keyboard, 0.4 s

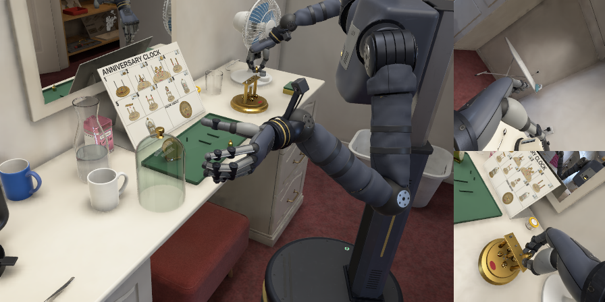R 157 600 1709, -4 100 3, -100 -4 -4, 8, tips 15 35 125, 23 58 125, 6 58 125, -10 43 56, -22 42 51. L -12 372 671, -99 -12 -11, -10 -10 99, 96, tips 15 12 123, 21 -106 124, 4 -106 125, -13 -107 122, -28 -104 102. Camera 762, 3 51 86, 100 -5 0

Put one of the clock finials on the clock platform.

R> d3 f12 w21 e1 x8
